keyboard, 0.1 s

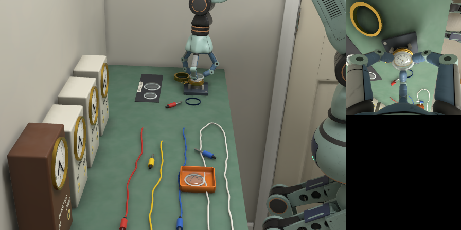R 100 630 1494, -2 100 -7, 70 -4 -71, 43, tips 0 -31 133, 26 14 133, -25 14 133. Base. Camera 678, 1 46 89, 100 -3 0

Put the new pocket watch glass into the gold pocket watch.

> f1 x14
